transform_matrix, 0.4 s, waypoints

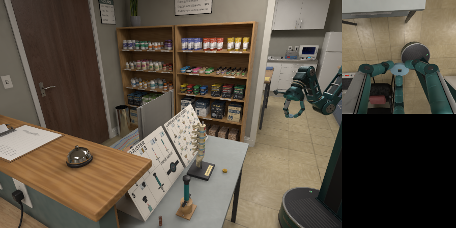R 457 11 329, 0 0 -100, -94 -35 0, 33, tips 0 -23 152, 21 12 152, -23 13 152. Base. Camera 1292 955 780, -15 -92 -37, -99 17 -3
matrix: 0.349 -0.937 0.005 0.457 -0.937 -0.349 -0.001 0.011 0.003 -0.004 -1.000 0.329; gripper: 0.033; thumb: 0.000 -0.023 0.152; index: 0.021 0.012 0.152; middle: -0.023 0.013 0.152
base: 0.000 0.000 0.000

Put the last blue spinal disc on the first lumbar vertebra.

matrix: 0.349 -0.937 0.000 0.460 -0.937 -0.349 -0.002 0.012 0.002 0.000 -1.000 0.328; gripper: 0.018; thumb: 0.000 -0.018 0.151; index: 0.009 0.010 0.148; middle: -0.010 0.010 0.148
base: 0.100 0.004 0.072
